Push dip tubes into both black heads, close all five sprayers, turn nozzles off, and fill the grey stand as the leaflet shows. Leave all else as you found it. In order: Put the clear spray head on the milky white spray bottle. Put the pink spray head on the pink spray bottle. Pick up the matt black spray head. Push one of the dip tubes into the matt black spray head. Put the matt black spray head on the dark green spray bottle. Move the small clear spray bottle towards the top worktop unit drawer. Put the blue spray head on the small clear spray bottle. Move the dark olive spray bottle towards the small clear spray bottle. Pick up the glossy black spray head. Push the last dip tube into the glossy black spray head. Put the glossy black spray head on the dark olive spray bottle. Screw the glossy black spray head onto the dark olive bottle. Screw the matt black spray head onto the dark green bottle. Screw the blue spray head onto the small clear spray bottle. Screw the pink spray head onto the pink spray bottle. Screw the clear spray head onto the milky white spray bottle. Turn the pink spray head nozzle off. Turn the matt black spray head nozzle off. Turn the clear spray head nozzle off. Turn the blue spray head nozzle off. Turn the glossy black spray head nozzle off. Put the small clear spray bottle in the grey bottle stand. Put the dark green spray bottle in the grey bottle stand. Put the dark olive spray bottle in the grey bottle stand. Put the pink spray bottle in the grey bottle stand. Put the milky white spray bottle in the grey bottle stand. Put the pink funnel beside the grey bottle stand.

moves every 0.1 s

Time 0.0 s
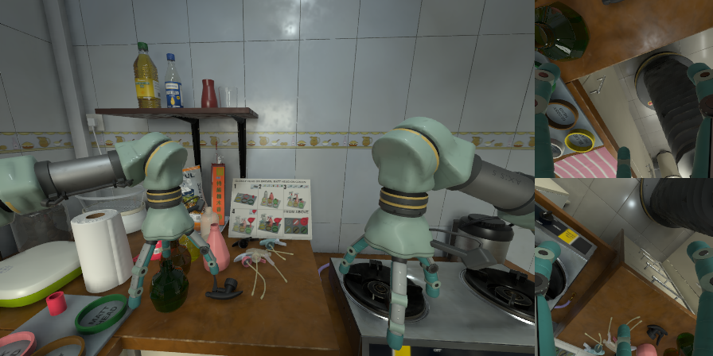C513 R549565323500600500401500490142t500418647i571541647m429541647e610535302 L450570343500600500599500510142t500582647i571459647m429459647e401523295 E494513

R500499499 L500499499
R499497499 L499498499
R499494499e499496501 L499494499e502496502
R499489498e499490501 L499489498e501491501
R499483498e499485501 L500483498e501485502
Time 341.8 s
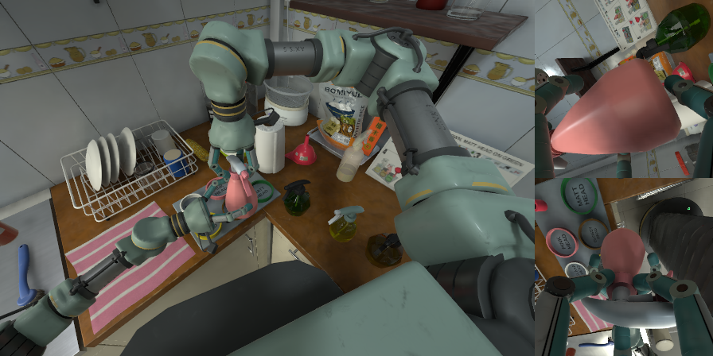C549 R483587334500600500493500400028t500480646i512513645m475512647e552534345 L481617333588500547500600500099t500557647i550472646m450471647e388612248 E478549

Rt498515493i492494496
Rt498515493
Rt498515493
Rt498515492i491494495
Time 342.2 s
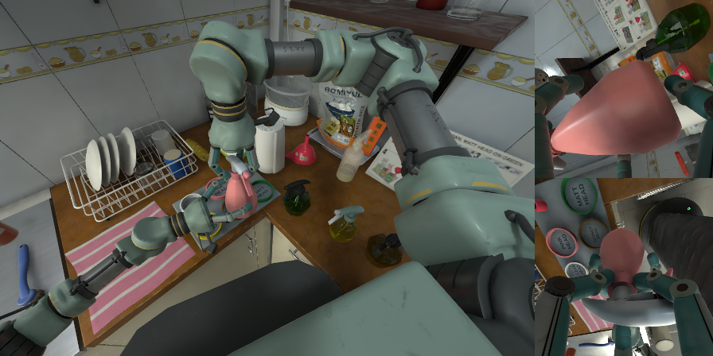C549 R483587334500600500493500400028t500480646i513512645m476513647e552534345 L481617333588500547500600500099t500557647i549472646m450471647e388612248 E478549

Rt498515492
Rt498515492m525483485
Rt498516493i491494495
Rt498516493
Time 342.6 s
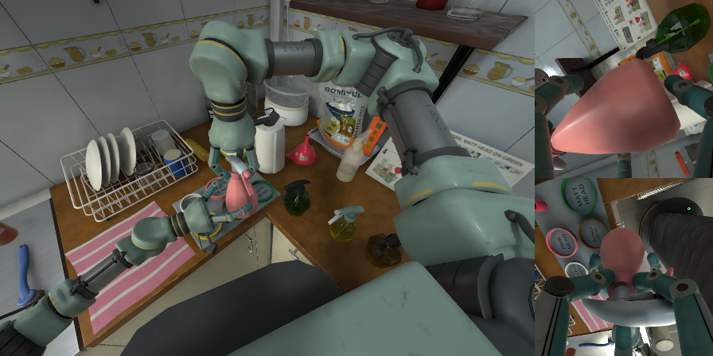C549 R483587334500600500493500400027t500480646i514512645m477513646e552534345 L481617333588500547500600500099t500557647i549472646m450471647e388612248 E478549

Rt498516493
Rt498516493
Rt498516493i491494496
Rt498516493
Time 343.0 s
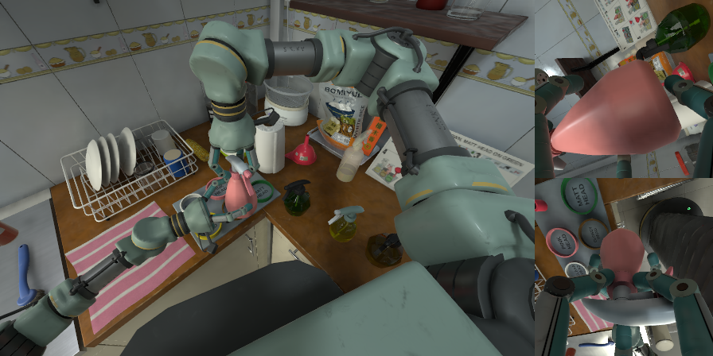C549 R483587334500600500493500400027t500480646i514512645m477513646e552534345 L481617333588500547500600500099t500557647i549472646m450471647e388612248 E478549

Rt498516492
Rt498516492 L498499497
Rt498516492i491495495 L485498491
Rt498516492 L470498483
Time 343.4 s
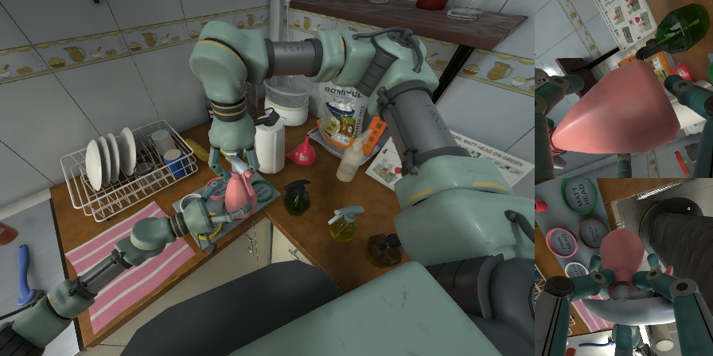C549 R483587334499600500493500400028t500480646i515511645m477513646e552534345 L479617332588500547500600500099t500557647i549472646m450471647e387612247 E478549

Rt498516492 L459497477
R503496498500499500500t498516492 L454495473e480494463
R520488497500498500500t498516492 L450489471
R540479496500496500500t498516493i491495496 L447482469
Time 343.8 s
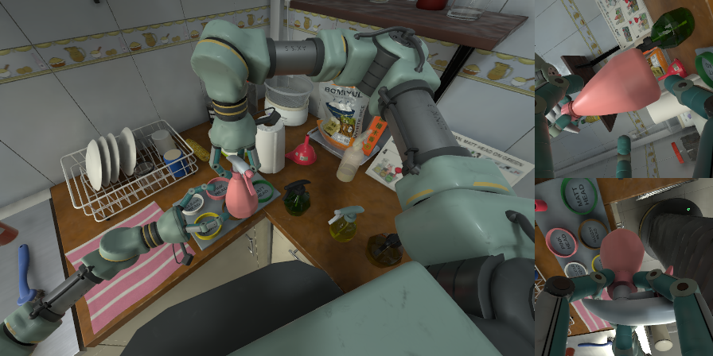C549 R484586334500600500494500400028t500480646i515512645m477513646e554534345 L465616325588500547500600500099t500557647i549472646m450471647e380610235 E478549

R556472495500495500500t498516492m524482485 L445476468
R563469494499495500500t498516492 L446472468
R565469495499495500500t498516492 L446471468
R565472497499495500500t498516492 L445471468
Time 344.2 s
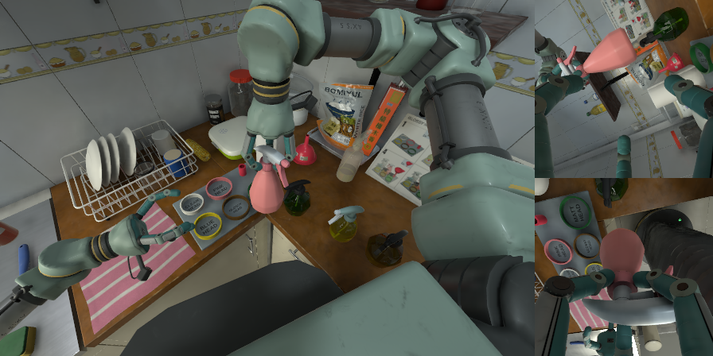C549 R501578333499600500499500400028t500480646i515512645m477513646e573529341 L448609316588501547499600500099t500557647i549472646m450471647e370600220 E478549

R564480502500494500500t498516492 L444471468
R564491507500494499500t498516492 L443471468
R561505515500494499500t498516492 L443471468
R558519521499495499500t498516492 L447472470
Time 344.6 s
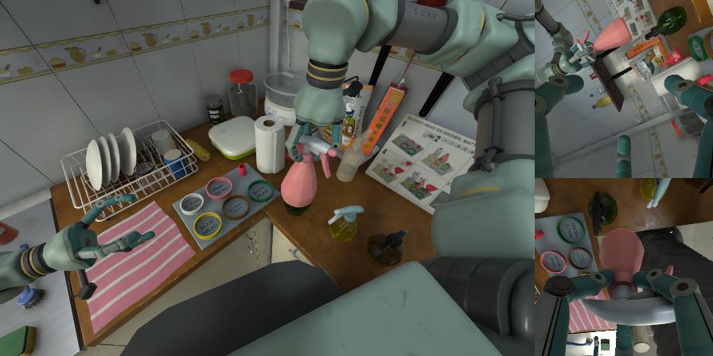C549 R525573335499600500507500400028t500480646i515512645m477513646e594528332 L426598304588501547499600500099t500557647i549472646m450471647e364588207 E478549

R552530527499495500500t498516492i492495496 L463480478
R547537530500495500500t498516492 L481488488
R544540532500494500500t498516492m524481485
R543541533500494500500t498516492 L500498499
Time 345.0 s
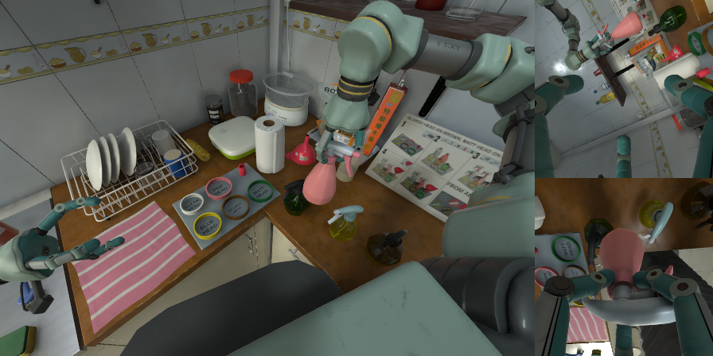C549 R541585345499600498513499401028t500480646i515512645m477513646e607537324 L416593299588500547500600500099t500557647i549472646m450471647e362581202 E478549

R542542532500495500500t498516492
R542542531501495500500t498516492
R542541531501495500500t498516492
R542541531501494500500t498516492
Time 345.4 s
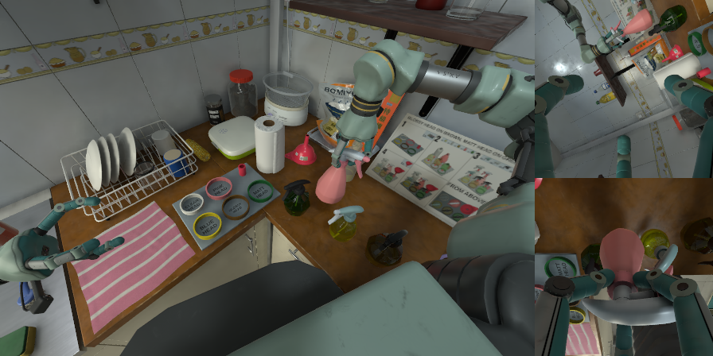C549 R555600356499600498519498402028t500480646i515512645m477513646e614544318 L416593299588500547500600500099t500557647i549472646m450471647e362581201 E478549

R542541532501494499500t498516492
R541541532501495500500t498516492
R539541530500495500500t498516492
R535540526500496500500t498516492
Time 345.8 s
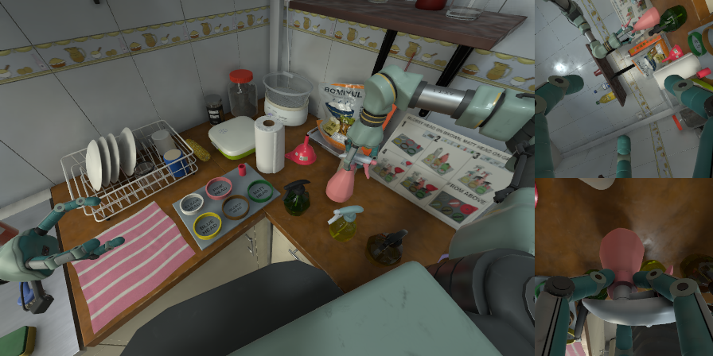C549 R569615368499600497525498403028t500480646i515512645m477513646e616549317 L416593299588500547500600500099t500557647i549472646m450471647e362581201 E478549

R524535517t498516492
R512528508t498516492
R504520501501499500500t498516492
R500512499t498516492
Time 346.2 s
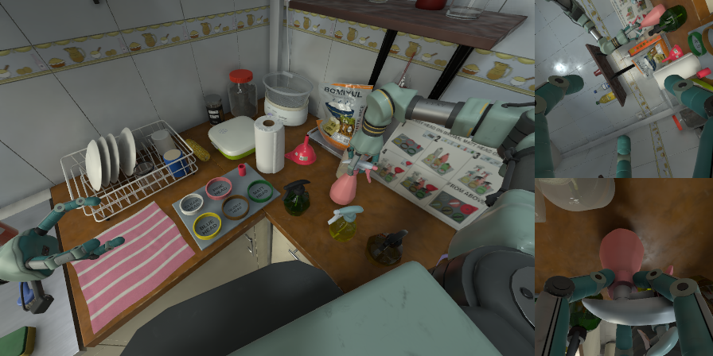C549 R575626372499600497528498404028t500480646i515512645m477513646e616553317 L416593299588500547500600500099t500557647i549472646m450471647e362581201 E478549

R500506498t498516492
Rt498516492
Rt498516493i493495497
Rt498516492
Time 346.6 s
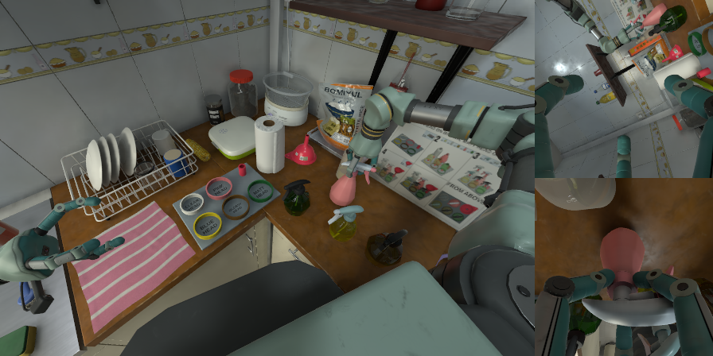C549 R575628372499600498528498404027t500480646i515512645m477513646e616553318 L416593299588500547500600500099t500557647i549472646m450471647e362581202 E478549

Rt498516492m524481484
Rt498516492
Rt498516492
R501501499t499512495i495497498m519486490
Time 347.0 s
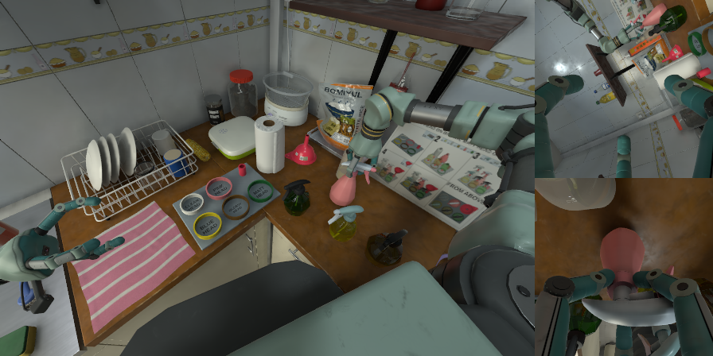C549 R575628372499600498528498404027t500480646i515511645m478513646e616553318 L416593299588500547500600500099t500557647i549472646m450471647e362581202 E478549

Rt500504498i498499499m507495497
Rt500499500i501500500m499500500
Rt500498500i502501500m498501500
Rt500497500i503502500m498501500
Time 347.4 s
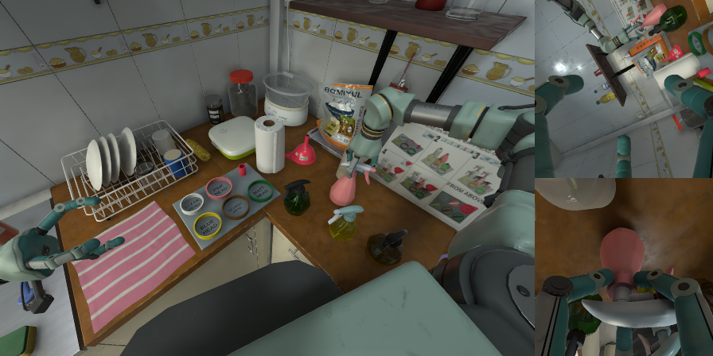C549 R575628372499600498528498404031t500478646i516512645m475515647e616553318 L416593299588500547500600500099t500557647i549472646m450471647e362581202 E478549

Rt500496500i504502500m498501500
Rt500487501i513506501m490505500
Rt500488501i513505501m488506500
Rt500491500i511504501m493504500
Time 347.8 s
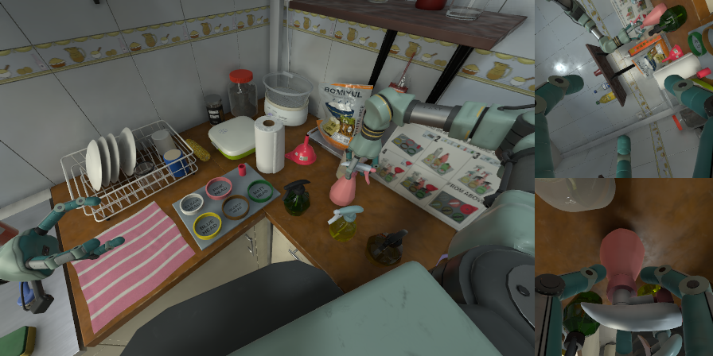C549 R575628372499600498528498404052t500467647i526517646m467519647e616553317 L416593299588500547500600500099t500557647i549472646m450471647e362581201 E478549

Rt500496500m501500500
hold
Rm503498500
Ri501500500
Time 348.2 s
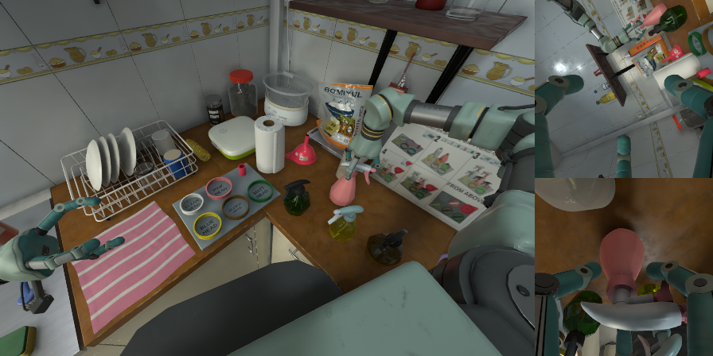C549 R575628372499600498528498404058t500463647i531519647m468519647e616553317 L416593299588500547500600500099t500557647i549472646m450471647e362581201 E478549

hold
hold
R501484500t500492500i507504500m493504500
R502470502
R502458502i506503500
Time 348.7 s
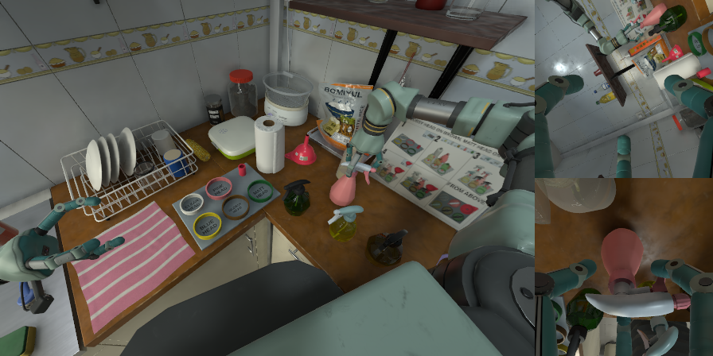C549 R575623373499600498528498404071t500457647i537522647m462522647e616552317 L416593299588500547500600500099t500557647i549472646m450471647e362581201 E478549

R501455501500499500500
R501457503502494499500t500499500
R502463507504487497500
R504475512505479495500
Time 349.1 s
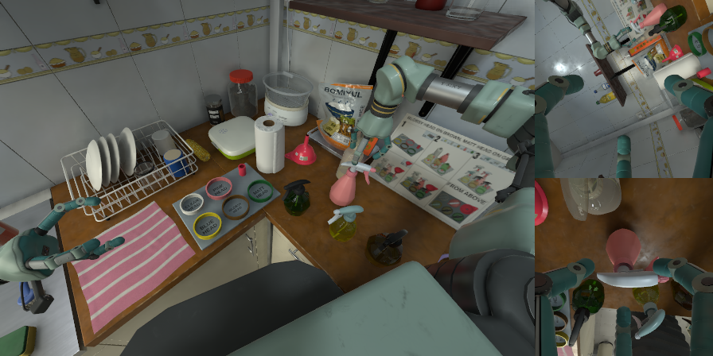C549 R576609375501600501536500407074t500455647i539522647m461522647e617548317 L416593299588500547500600500099t500557647i549472646m450471647e362581202 E478549

R505486516506473493500e492489508
R506493519507469491500
R507495520507468491500
R507495519507468490500
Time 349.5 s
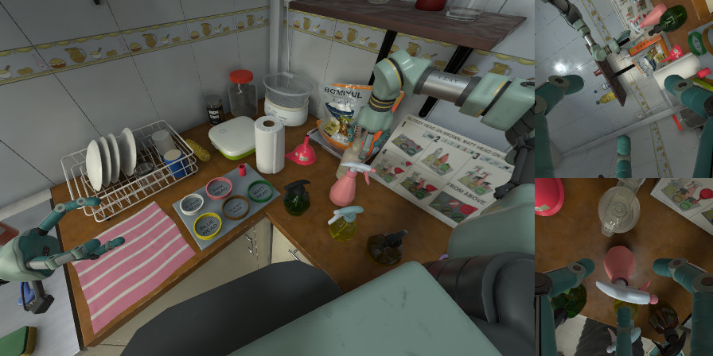C549 R578607382509599510567502425074t500455647i539522647m461522647e615546318 L416593299588500547500600500099t500557647i549472646m450471647e362581201 E478549

R507495519506468489500
R507495519506468488500
R506495520505468487500
R506496520504469487500
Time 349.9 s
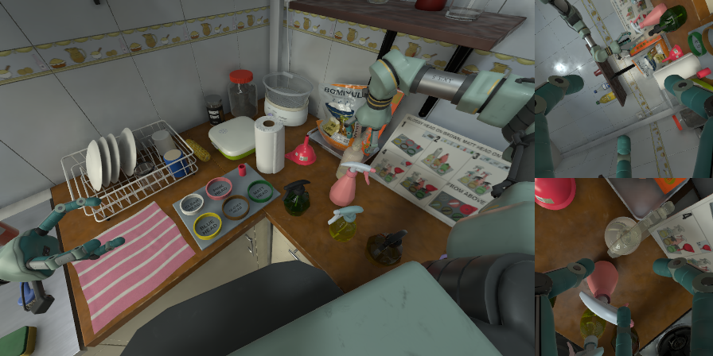C549 R581606389517596521589494455074t500455647i539522647m461522647e613544320 L416593299588500547500600500099t500557647i549472646m450471647e362581202 E478549

R506496520503469486500
R507496519503469485500
R507496519503470484500
R507495519502470483500
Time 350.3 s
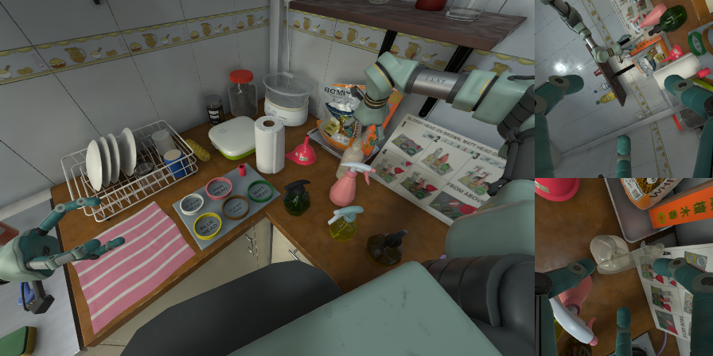C549 R583605396524592531597479489074t500455647i539522647m461522647e612544321 L416593299588500547500600500099t500557647i549472646m450471647e362581201 E478549

R506495518501472483500
R504496513501480488500
hold
hold
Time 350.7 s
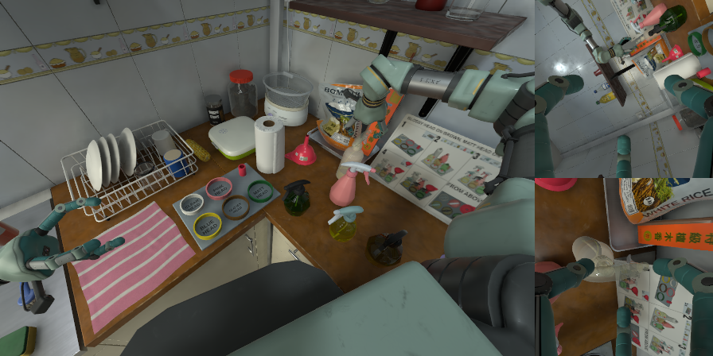C549 R584604401528588537594466509074t500455647i539522647m461522647e610543322 L416593299588500547500600500099t500557647i549472646m450471647e362581201 E478549

hold
R501499498500500500500
hold
R501503499498500502500
R501510500493501505500
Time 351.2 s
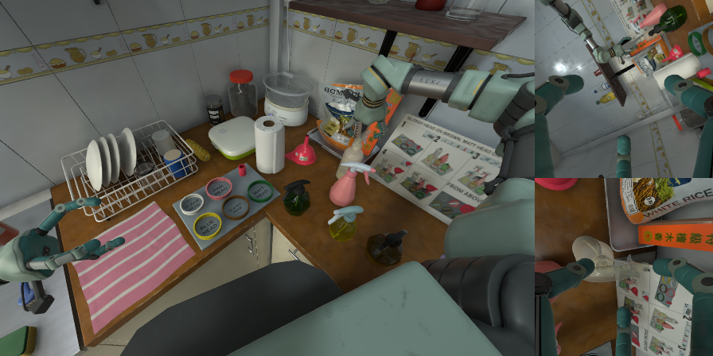C549 R585604401528589537594467510074t500455647i539522647m461522647e610543322 L416593299588500547500600500099t500557647i549472646m450471647e362581201 E478549

R502516501489501508500
R502518501486501510500
R502517501486500511500
R501514500486500511500
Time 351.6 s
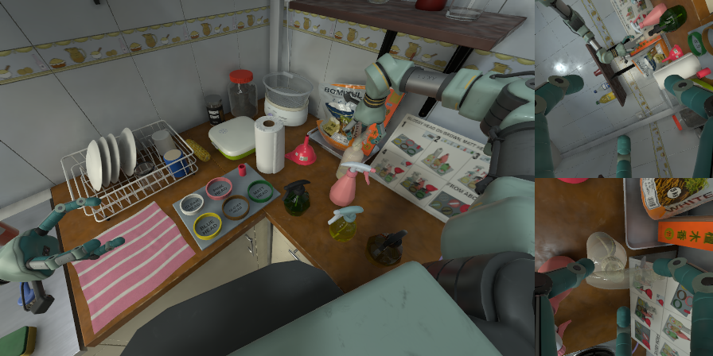C549 R585611401517596521597480513074t500455647i539522647m461522647e607544325 L416593299588500547500600500099t500557647i549472646m450471647e362581201 E478549

R501513500486500511500
R501512499486500511500
R501513500487500511500
R500515500489500509500
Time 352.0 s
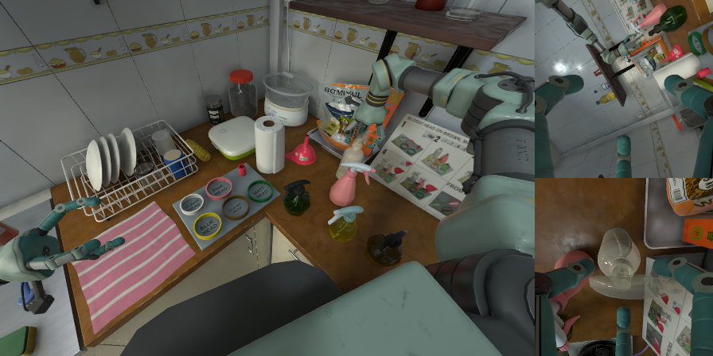C549 R585616401505600505599495515074t500455647i539522647m461522647e602546330 L416593299588500547500600500099t500557647i549472646m450471647e362581201 E478549

R500517500492500507500
R501517499
R501514498
R501508498
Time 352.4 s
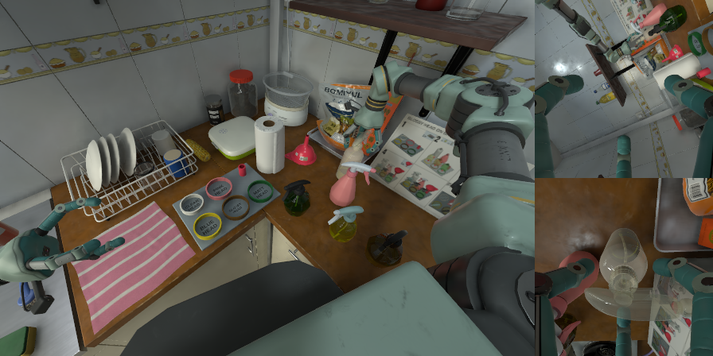C549 R585622401500600500599500516074t500455647i539522647m461522647e598550332 L416593299588500547500600500099t500557647i549472646m450471647e362581201 E478549

hold
hold
hold
Rt500504500i496498500m504498500
Rt500505500
